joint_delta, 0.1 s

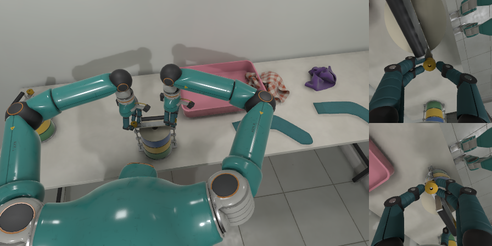R joints 83 54 -60 106 -90 98 95, 436 -146 206, -1 0 -100, -90 44 1, 20, tips 0 -19 145, 12 19 146, -12 18 146. L joints 93 36 -67 95 90 -94 53, 437 13 207, 1 -1 -100, -90 43 -2, 21, tips 0 20 145, 12 -19 146, -12 -19 146. Torso joints 481. Base. Camera -156 -99 987, 58 -9 -81, -15 -99 0

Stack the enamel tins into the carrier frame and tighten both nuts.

R501497500500498502243502t500499500i500502500m500501500 L496497506498498496760501t500500500i500499500m500499500
